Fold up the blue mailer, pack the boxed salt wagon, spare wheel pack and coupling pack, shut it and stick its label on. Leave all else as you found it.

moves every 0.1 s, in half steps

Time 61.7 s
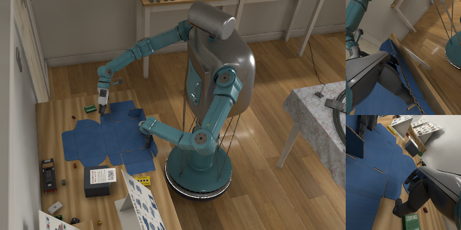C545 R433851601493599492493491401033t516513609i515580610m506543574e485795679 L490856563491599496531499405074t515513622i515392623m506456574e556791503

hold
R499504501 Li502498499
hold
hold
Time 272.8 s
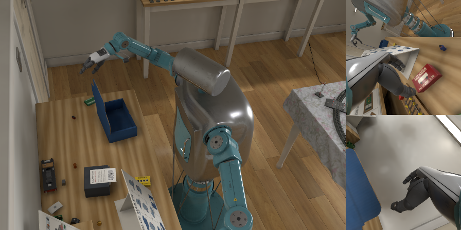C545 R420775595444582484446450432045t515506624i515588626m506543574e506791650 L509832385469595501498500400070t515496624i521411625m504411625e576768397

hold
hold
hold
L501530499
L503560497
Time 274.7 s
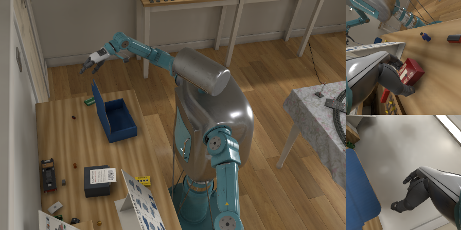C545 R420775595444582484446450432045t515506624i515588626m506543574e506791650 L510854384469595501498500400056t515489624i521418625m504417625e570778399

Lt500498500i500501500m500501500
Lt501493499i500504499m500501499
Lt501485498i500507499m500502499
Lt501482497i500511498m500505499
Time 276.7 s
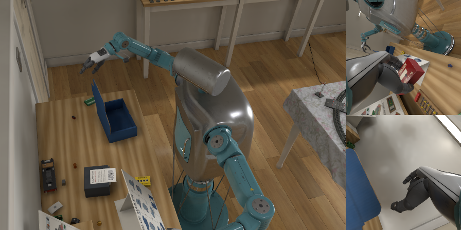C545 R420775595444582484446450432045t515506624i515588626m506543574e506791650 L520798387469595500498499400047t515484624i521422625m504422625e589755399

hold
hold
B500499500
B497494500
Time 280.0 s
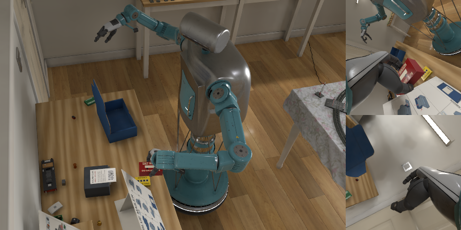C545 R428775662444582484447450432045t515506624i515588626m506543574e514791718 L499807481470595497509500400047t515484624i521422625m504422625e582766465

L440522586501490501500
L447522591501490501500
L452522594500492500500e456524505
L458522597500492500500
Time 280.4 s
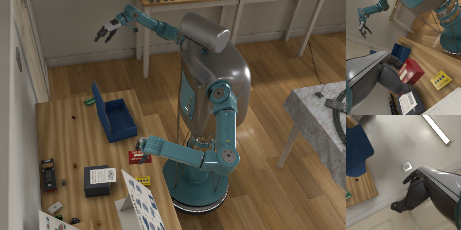C545 R428775662444582484447450432045t515506624i515588626m506543574e514791718 L488812500470595495516500401047t515484624i521422625m504422625e571773466

L460520600501490501500
L462522601501490501500
L462522601501492501500
L462522601500492500500
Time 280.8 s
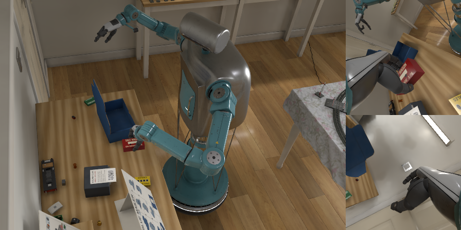C545 R428775662444582484447450432045t515506624i515588626m506543574e514791718 L480816519470595493522500402047t515484624i521422625m504422625e559780469

L462520601500490500500
L460520600501490501500
L462522598501490501500
L463522600500492500500
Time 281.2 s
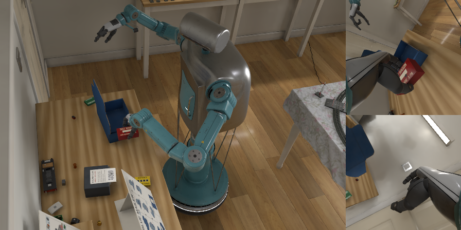C545 R428775662444582484447450432045t515506624i515588626m506543574e514791718 L471821543471595491529500404047t514484624i521422625m504422625e543787478

L462522601500492500500
L460522600500490503500
L462522598500490503500e437518570
L463524597500492500500
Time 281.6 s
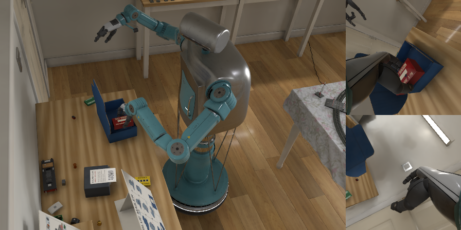C545 R428775662444582484447450432045t515506624i515588626m506543574e514791718 L463826565471595489536500407047t514484624i521422625m504422625e528792493

L470526578500494500500
L479526554500494500500
L489516526
hold
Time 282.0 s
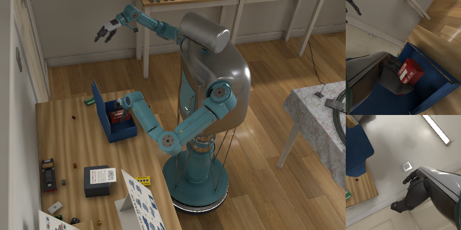C545 R428775662445582484447450432045t515506624i515588626m506543574e514791718 L458830577472595488540499408047t514484624i521422625m504422625e521795504

hold
L501500499
L500506500
L500530500
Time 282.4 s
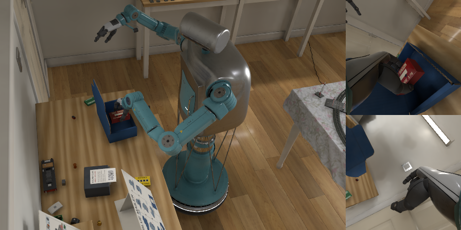C545 R428775662444582484447450432045t515506624i515588626m506543574e514791718 L458831577472595488540500408047t514484624i521422625m504422625e521796504

L500556500
L500568500
L499568499
L501558499
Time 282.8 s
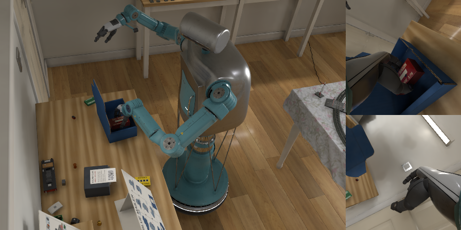C545 R428775662445582484447450432045t515506624i515588626m506543574e514791718 L458844577472595487540500408047t514484624i521422625m504422625e524801505

L501546499
L500534500
L500526500
L500512500
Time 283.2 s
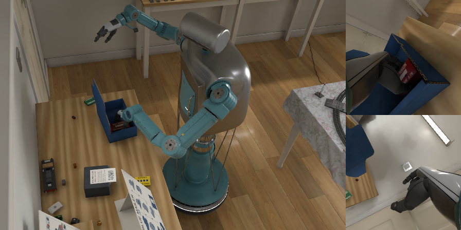C545 R428775662444582484447450432045t515506624i515588626m506543574e514791718 L458852577472595488540500408047t514484624i521422625m504422625e526804506

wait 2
Lt500491499i500506499m500504499
Lt501500500i500501500m500501500
Lt500501500i500499500m500499500
Lt500501500i500498500m500498500
Lt500501500i500497500m500497500
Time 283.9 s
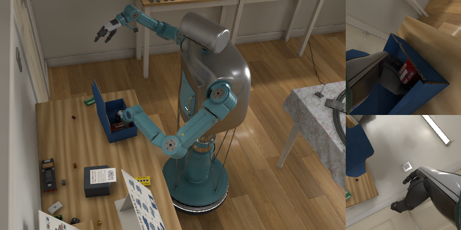C545 R428775662444582484447450432045t515506624i515588626m506543574e514791718 L458853577472595488540500408052t515486624i521420625m504420625e526805506

Lt500502500i500497500m500497500
Lt500508500i500493500m500494500
Lt500506500i500495500
hold
hold
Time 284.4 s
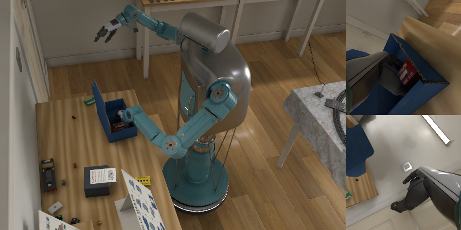C545 R428775662444582484447450432045t515506624i515588626m506543574e514791718 L458853577472595488540500408063t515492624i521414625m504415625e526805506

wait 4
L500496500
L500488500
L500464500
L499434501
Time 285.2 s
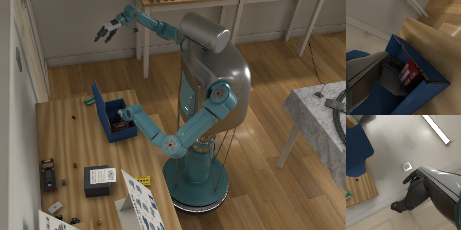C545 R428775662444582484447450432045t515506624i515588626m506543574e514791718 L458849577472595488540500408063t514492624i521414625m504414625e525803506

L499414501
L500408500
L501430499500500500500
L500466500
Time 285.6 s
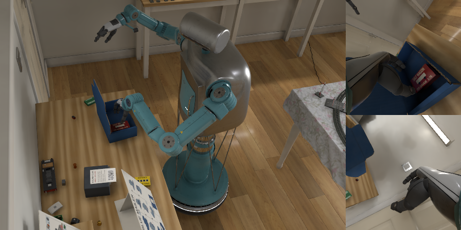C545 R428775662444582484447450432045t515506624i515588626m506543574e514791718 L458832577472595488540500408063t515492624i521414625m504414625e522796504

hold
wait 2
Rt500499500i500501500
Rt500495500i502506500m499501511
Rt500489500i504512500m498512532
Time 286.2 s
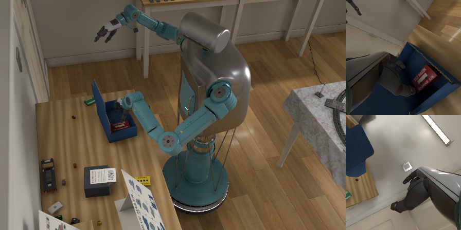C545 R428775662444582484447450432047t515505624i515589626m506543576e514791718 L458831577472595488540500408063t515492624i521414625m504414625e521796504

Rt500486499i505514499m498539547
Rt500487498i504509499m499559539
Ri503507499m499553520
Rm500526503
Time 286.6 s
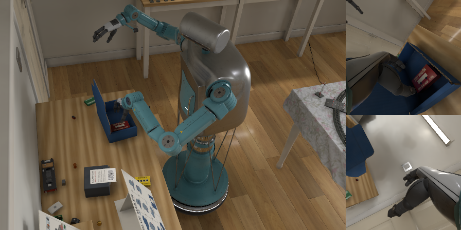C545 R428775662444582484447450432094t515490623i520603625m504595626e514791718 L458831577472595488540500408063t515492624i521414625m504414625e521796504

Rt500498500m500511499
hold
hold
hold
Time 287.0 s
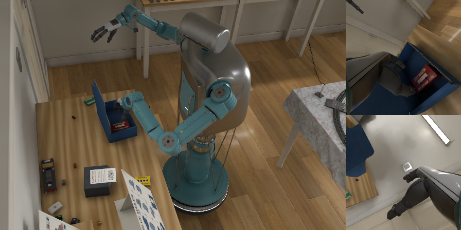C545 R428775662444582484447450432096t515488623i521604625m504606625e514791718 L458831577472595488540500408063t515492624i521414625m504414625e521796504

hold
R490534480502502490500t500505501i500494500m500493500 L513500467503486497500t501505500i500495500m500495500
R478566458505504479500t500511501i500489500m500488500 L526502436507472496500t501511500i500489500m500489500
R473578449506504476500t500508501i500492500m500488500 L530504422507466496500t500512500i500489500m500489500e553506442
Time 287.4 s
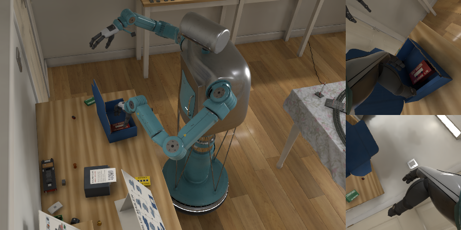C545 R425785656453587487441457432087t515495624i521596625m504598625e512789718 L462831569475596487551502414077t515499625i521407625m504407625e526797499

R473578452506504476500t500506500i500495500m500494500e459500478 L530504422507466496500t500508500i500492500m500492500
R474580453506504476500t500502500i500497500e453520462 L530502425507466496500
R474582450506504476500t500508501i500494501m500498500 L531504424509466495500
R474580450506504476500t500502500i500499500m500499500 L530502422509466495500
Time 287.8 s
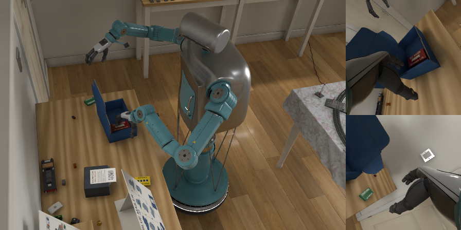C545 R420802646469595492432472432076t515501625i521591625m504593625e502791711 L468832552481597488572505430088t515505624i521402625m504402625e538798487

R474580450506504476500i500501500 L531502424506466495500
R473580452506504476500i500503500 L531504424506466495500
R473580452506504476500 L530504422507466496500
R474580450505504479500 L530504422507466496500
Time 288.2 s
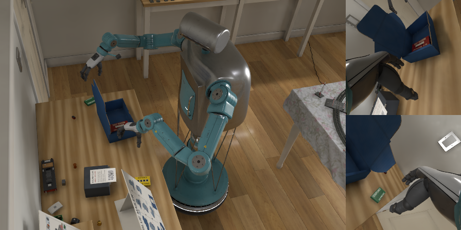C545 R415820636487599496427488433078t515500624i521594626m504593625e493798698 L475832535487599489587506451088t515505624i521402625m504402625e551796479

R476580452505504482500 L531504421507466493500
R478568461505504482500 L533504420507466493500
R485552471504504483500 L531502418507466496500
R491530484502502490500 L531502421507466496500
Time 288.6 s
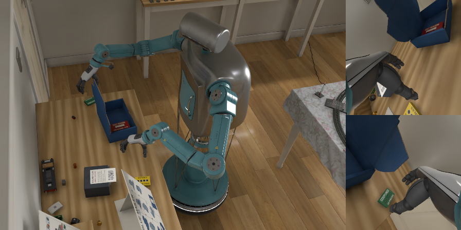C545 R411833628500600500424500435078t515500624i521594626m504593625e487801686 L482833518493599493597505475088t515505624i521402625m504402625e565791472

L531504424507466496500
L531504427507466496500
L530502428507466493500
L530502425507466493500
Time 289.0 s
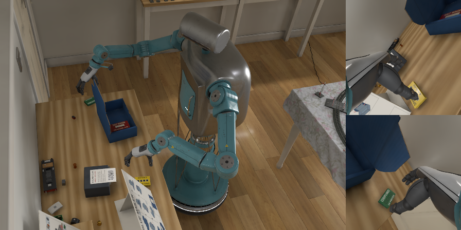C545 R411834628500600500424500435078t515500624i521594626m504593625e486801684 L489834502499600498600501500088t515505624i521402625m504402625e577784468

L527504428507468496500
L518502454504480499500
hold
L501500499499498499500
